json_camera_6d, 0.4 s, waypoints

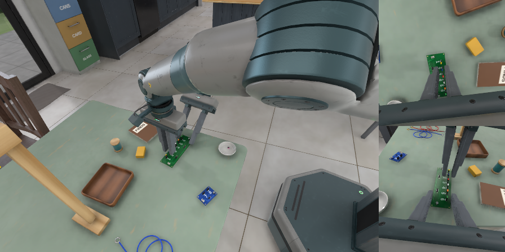R -16 43 703, -36 93 2, -85 -34 40, 49. L -68 76 650, 4 71 70, -85 -34 39, 16. Camera 544, -5 -71 -71
{"right": {"position": [-0.016, 0.043, 0.703], "rotation": [-0.380, -0.128, -0.916, -0.851, -0.341, 0.400], "gripper": 0.049}, "left": {"position": [-0.068, 0.076, 0.650], "rotation": [-0.518, 0.620, -0.590, -0.854, -0.339, 0.394], "gripper": 0.016}}

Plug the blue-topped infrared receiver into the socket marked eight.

{"right": {"position": [-0.015, 0.046, 0.706], "rotation": [-0.381, -0.123, -0.916, -0.851, -0.341, 0.400], "gripper": 0.039}, "left": {"position": [-0.068, 0.081, 0.655], "rotation": [-0.518, 0.620, -0.589, -0.854, -0.338, 0.395], "gripper": 0.016}}
